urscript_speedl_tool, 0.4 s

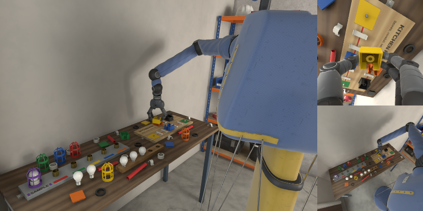R 22 626 1529, 5 98 18, -94 -2 34, 51, tips 0 -37 176, 15 37 178, -15 37 178. Base. Camera 744, 2 32 95, 100 -5 0

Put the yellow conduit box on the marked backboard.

speedl(in_tool([0.224, -0.043, 0.013, 0.13, 0.01, 0.70]), a=5)
rq_move(194)
set_thumb([0.000, 0.000, 0.000])
set_index([0.000, 0.000, 0.000])
set_middle([0.000, 0.000, 0.000])
set_base([0.000, 0.000, 0.000])
